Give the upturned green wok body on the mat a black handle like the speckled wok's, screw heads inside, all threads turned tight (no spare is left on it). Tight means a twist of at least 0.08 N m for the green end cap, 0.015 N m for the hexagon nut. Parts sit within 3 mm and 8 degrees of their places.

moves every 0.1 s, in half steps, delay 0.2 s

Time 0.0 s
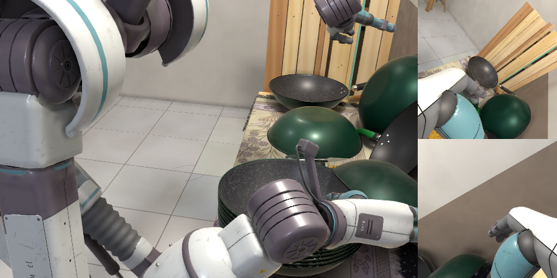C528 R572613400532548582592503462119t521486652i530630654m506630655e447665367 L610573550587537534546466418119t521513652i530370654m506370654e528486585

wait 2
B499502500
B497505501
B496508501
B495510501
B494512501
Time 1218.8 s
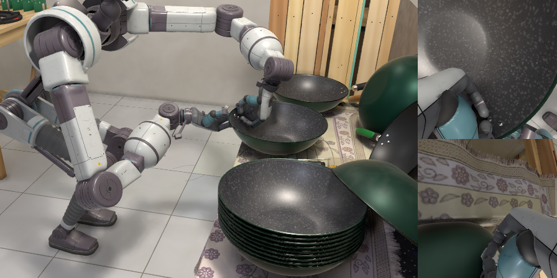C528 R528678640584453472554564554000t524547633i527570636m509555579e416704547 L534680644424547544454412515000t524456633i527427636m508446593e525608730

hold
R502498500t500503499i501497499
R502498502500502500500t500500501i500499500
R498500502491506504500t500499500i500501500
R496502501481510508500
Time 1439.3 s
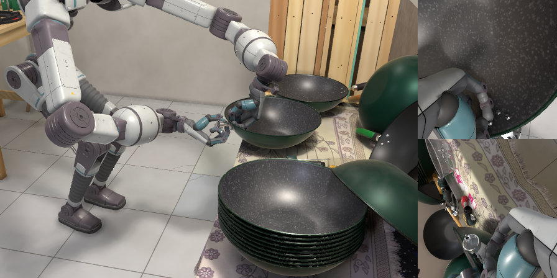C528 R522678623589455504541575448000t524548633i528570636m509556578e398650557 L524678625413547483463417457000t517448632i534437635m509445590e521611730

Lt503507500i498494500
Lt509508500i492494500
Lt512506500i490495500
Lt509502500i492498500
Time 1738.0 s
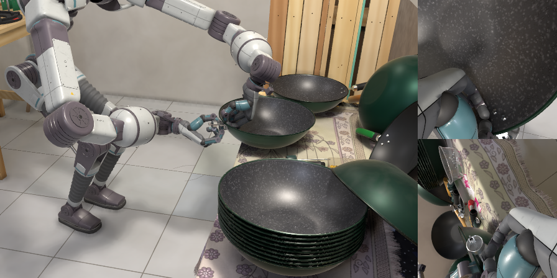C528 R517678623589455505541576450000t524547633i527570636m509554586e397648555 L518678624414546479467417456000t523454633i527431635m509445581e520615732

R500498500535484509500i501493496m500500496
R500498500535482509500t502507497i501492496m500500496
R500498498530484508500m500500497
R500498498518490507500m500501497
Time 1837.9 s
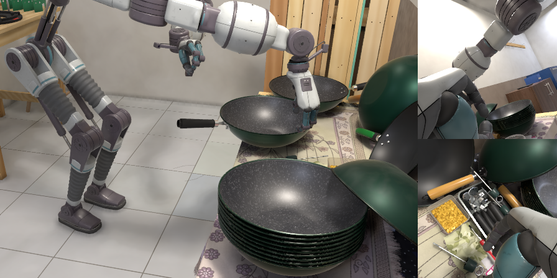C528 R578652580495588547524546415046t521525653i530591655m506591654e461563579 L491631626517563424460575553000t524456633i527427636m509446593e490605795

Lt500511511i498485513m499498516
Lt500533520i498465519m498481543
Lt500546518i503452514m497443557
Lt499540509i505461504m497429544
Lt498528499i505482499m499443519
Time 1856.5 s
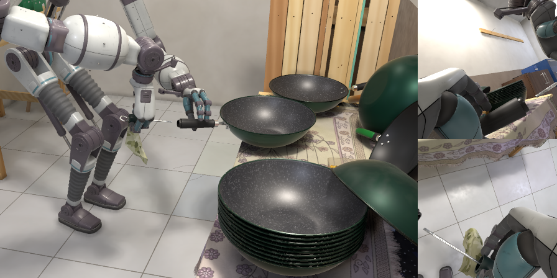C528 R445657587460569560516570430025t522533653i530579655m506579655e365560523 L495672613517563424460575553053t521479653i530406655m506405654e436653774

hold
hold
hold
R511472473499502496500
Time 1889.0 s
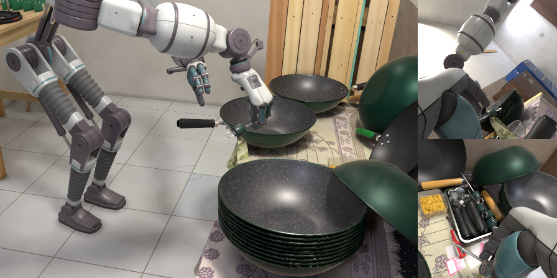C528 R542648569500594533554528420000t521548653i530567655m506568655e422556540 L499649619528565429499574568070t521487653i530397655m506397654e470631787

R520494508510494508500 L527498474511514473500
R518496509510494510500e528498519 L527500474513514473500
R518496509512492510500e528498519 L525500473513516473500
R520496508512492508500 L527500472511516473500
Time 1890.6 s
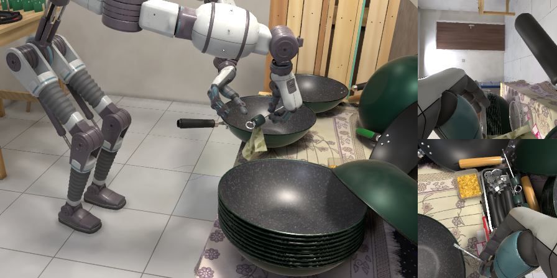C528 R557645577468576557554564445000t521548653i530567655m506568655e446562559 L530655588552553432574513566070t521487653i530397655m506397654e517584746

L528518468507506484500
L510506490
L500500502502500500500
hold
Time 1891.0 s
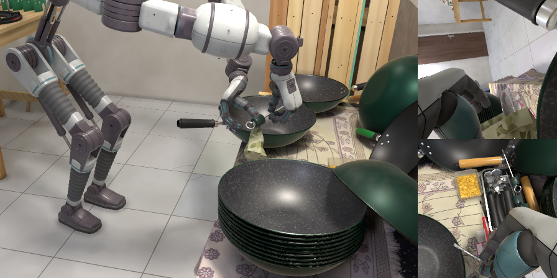C528 R556645577469576557555563445000t521548653i530567655m506568655e446562559 L536659580554549432578500562070t521487653i530397655m506397654e519580734

Rt504524491m500491496
hold
hold
hold
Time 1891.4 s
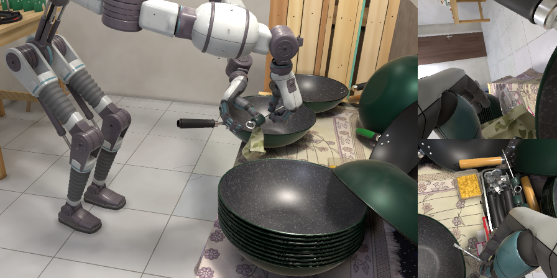C528 R556645577469576557555563445000t521548653i530567655m506568655e446562559 L536659580554550432578500562070t521487653i530397655m506397654e519578734

R502500500 L500502500
R502502500
hold
hold
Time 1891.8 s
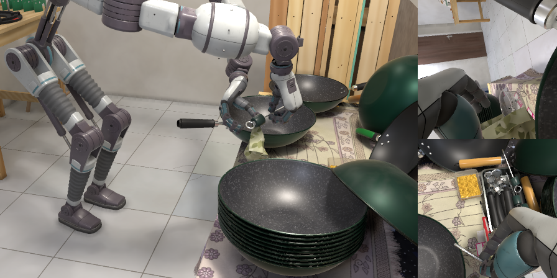C528 R557645577469576557555563445000t521548653i530567655m505568655e446562559 L536659580554550432578500562070t521487653i530397655m506397654e519579733

hold
hold
hold
hold
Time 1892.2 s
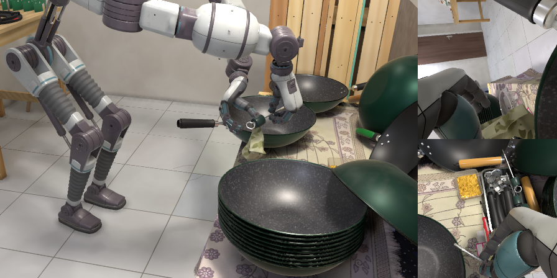C528 R557645577469576557555563445000t521548653i530567655m505568655e446562559 L536659580554550432578500562070t521487653i530397655m506397654e519579733

hold
hold
hold
hold
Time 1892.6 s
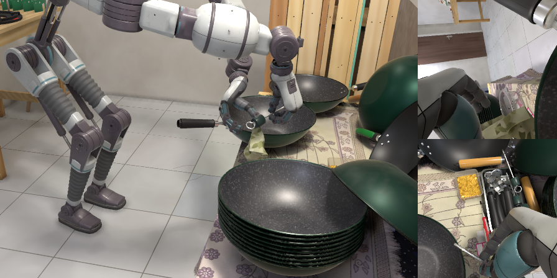C528 R557645577469576557555563445000t521548653i530567655m505568655e446562559 L536659580554550432578500562070t521487653i530397655m506397654e519579733

hold
hold
hold
L506508491t500495500i500502500m500502500
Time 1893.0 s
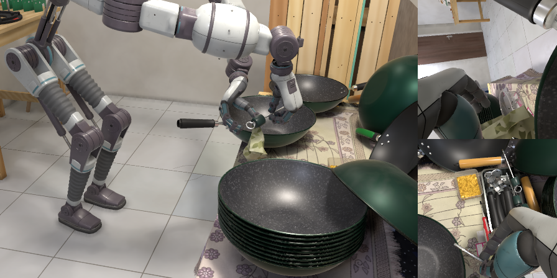C528 R557645577469576557555563445000t521548653i530567655m505568655e446562559 L536659580554550432578500562070t521487653i530397655m506397654e519579733

L513518483t500493500i500505500m500505500
R500500500 L514522479
L516518478t500495500i500505500m500505500
L516512476i500505500m500505500
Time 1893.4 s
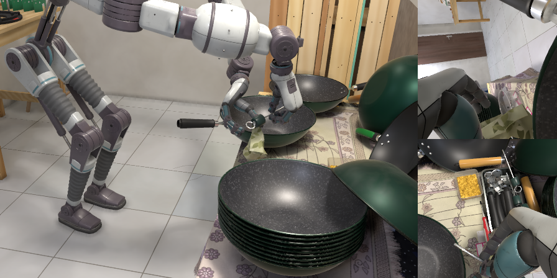C528 R557645577469576557555563445000t521548653i530567655m505568655e446562559 L538662578554550432578500562062t521482653i530400655m506400654e518581730

L518508476t500497500i500505500m500505500
L520504476t500497500i500505500m500505500
L520502476t500497500i500505500m500505500
L513500485t500496500i500505500m500505500
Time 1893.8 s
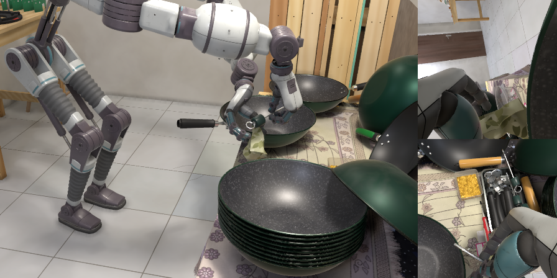C528 R557645577469576557555563445000t521548653i530567655m505568655e446562559 L541664573554550432578500562052t521479653i529406655m506406654e517582723

Lt500496500i500505500m500505500
Lt500496500i500505500m500505500
Lt500496500i500505500m500505500
Lt500496500i500505500m500505500
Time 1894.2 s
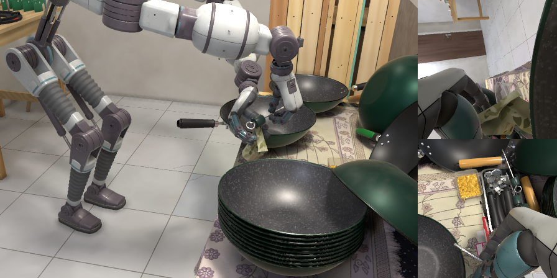C528 R557645577469576557555563445000t521548653i530567655m505568655e446562559 L543664570554550432578500562042t522474653i529412655m506412654e517582721

Lt500496500i500505500m500505500
Lt500496500i500505500m499505500
Lt500496500i500506500m499505500
Lt500495500i500506500m500505500
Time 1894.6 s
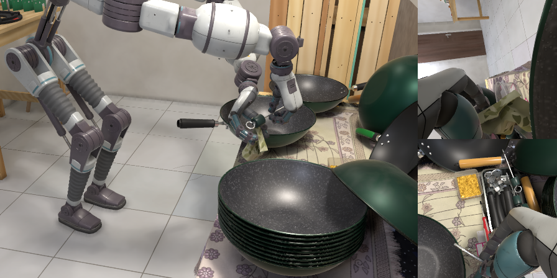C528 R557645577469576557555563445000t521548653i530567655m505568655e446562559 L543664570554550432578500562030t522469653i529419655m506419654e517582721

Lt500495500i500506500m500505500
Lt500495500i500506500m500505500
Lt500495500i500506500m500505500
Lt499495500i500506500m500505500
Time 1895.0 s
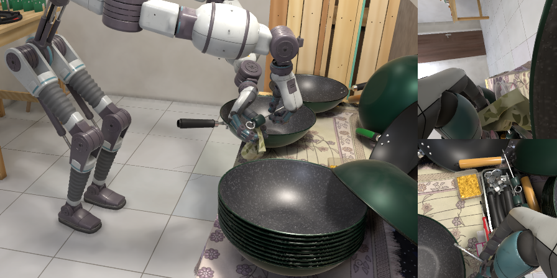C528 R557645577469576557555563445000t521548653i530567655m505568655e446562559 L543664570554550432578500562018t522464653i529426655m506425654e517582721

Lt499495500i500506500m500505500
Lt500495500i500506500m500505500
Lt500495500i500507500m500505500
Lt500495500i500507499m500505500
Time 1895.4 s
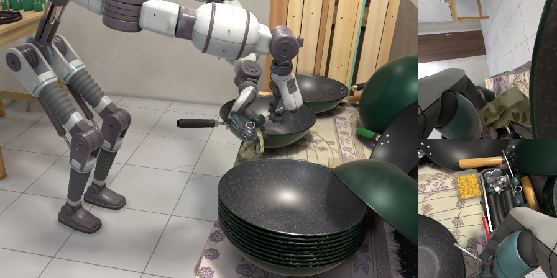C528 R557645577469576557555563445000t521548653i530567655m505568655e446562559 L543664570554550432578500562006t521458653i529433655m506431655e517582721

Lt500495500m500505500
Lt500494500m500505500
Lt500493499m500504500
Lt500496499i500504499m500501500
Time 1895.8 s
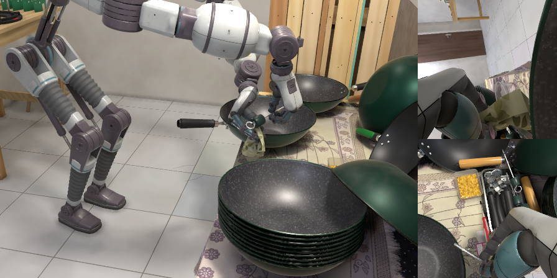C528 R557645577469576557555563445000t521548653i530567655m505568655e446562559 L543664570554550432578500562000t521455654i529437655m506436655e517582721

Lt501487496i500510497m500503498
Lt502478492i499515494m501506496
Lt503472490i499519492m501508496
R498500498
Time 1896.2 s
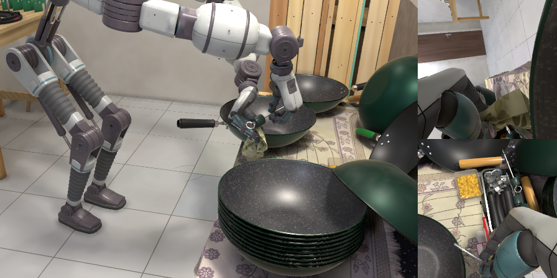C528 R557645577469576557555563445000t521548653i530567655m505568655e446562559 L543664570554550432578500562000t521454654i530437655m506440654e517582721

R495500497
R493498493
R490498492
R490498492 Li495514494
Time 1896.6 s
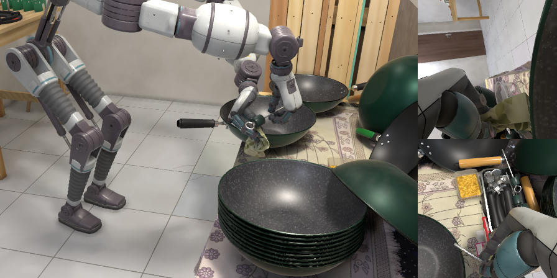C528 R556645576469576557555563445000t521548653i530567655m505568655e445562558 L543664570554550432578500562000t521454654i533441654m506442653e517582721

R490500492
R490500492
R491500494 Li502517493
R491498494
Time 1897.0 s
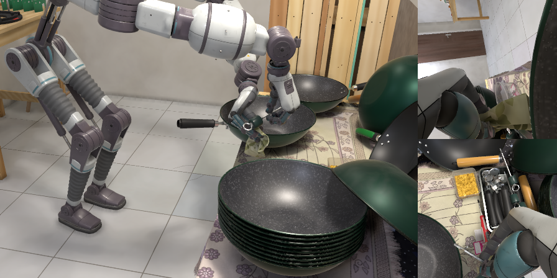C528 R554645575469576557555563445000t521548653i530567655m505569655e443561556 L543664570554550432578500562000t518454654i526438654m506441654e517582721

R490498492
R492498491500500502500
R492498491t505523491i499485493m501490494
R491500494
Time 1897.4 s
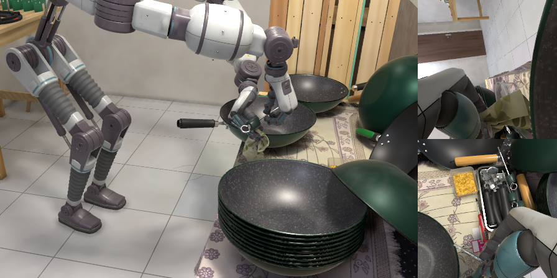C528 R552645573469576557555563445000t521548653i530567654m505569655e441561555 L543664570554550432578500562000t518454654i526438654m506441654e517582721

R490500492
R490498492
R490498492
R491500494i500487495m501488494
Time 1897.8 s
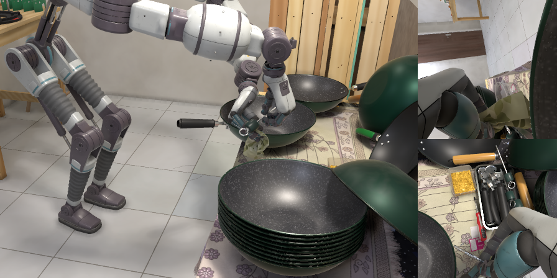C528 R550645571469576557554564445000t521548653i529566654m505570655e439561553 L543664570554550432578500562000t518454654i526438654m506441654e517582721

R490502492
R490502492
R500500500500500500500 L500500500
hold
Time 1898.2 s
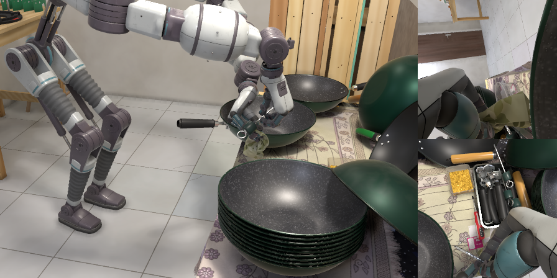C528 R548645570469576557555563445000t521548653i529566654m506569655e437561551 L543665570554550432578500562000t518454654i526438654m506440654e517582721

hold
hold
hold
hold
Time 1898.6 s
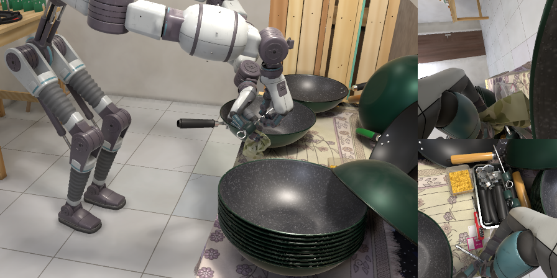C528 R549645570469576557555563445000t521548653i529566654m506568654e438561552 L543664570554550432578500562000t518454654i526438654m506440654e517582721

hold
hold
hold
Rm501490496
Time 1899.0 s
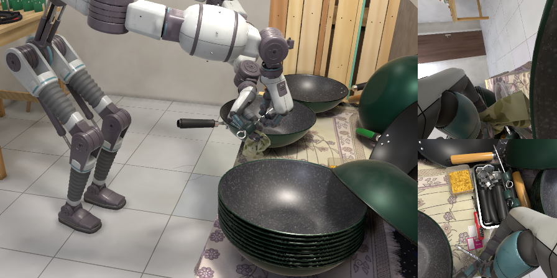C528 R549645570469576557555563445000t521548653i529566654m506568654e438561552 L543664570554550432578500562000t518454654i526438654m506440654e517582721

hold
hold
hold
hold
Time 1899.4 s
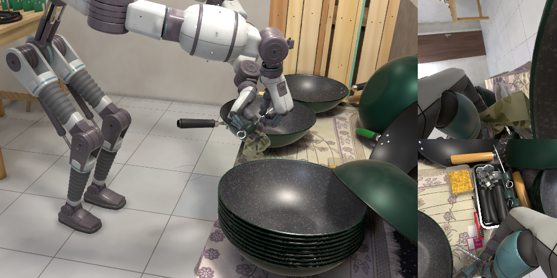C528 R549645570469576557555563445000t521548653i529566654m506568655e438561552 L543664570554550432578500562000t518454654i526438654m506440654e517582721

R500502502498500502500
R501506504497500505500
R501510506497500507500
R501512504495500507500
R501512504495502507500
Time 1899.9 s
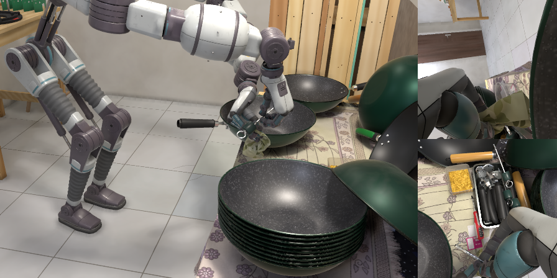C528 R549646571467576556553564445000t522548653i529566654m506568655e440561553 L543665570554550432578500562000t518454654i526438654m506440654e517582721

R501512504495502507500
R501514504495500507500
R501514506495500507500
R501514506495502507500
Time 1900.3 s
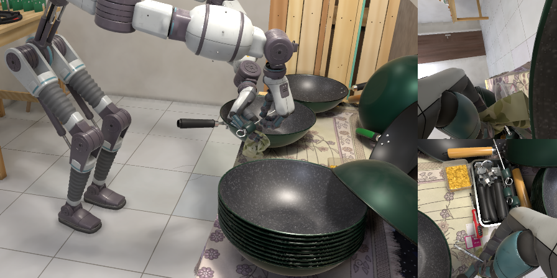C528 R549648571464576554550564442000t522548654i529566654m506568654e443561557 L543665570554550432579499562000t518454654i526438654m506440654e517582721

R501514504495502505500
R501514504495502505500t503525490m500492496
R499514504495500507500
R499514506495500507500
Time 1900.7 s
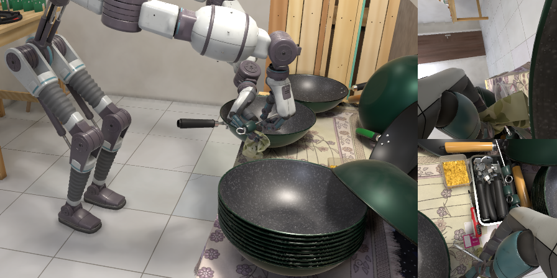C528 R550650572461577551547564440000t523547654i529566654m506567653e447562560 L543665570554550432579499562000t518454654i526438654m506440654e517582721

R499512504497502505500
R498508502t502525490m501494498
hold
hold
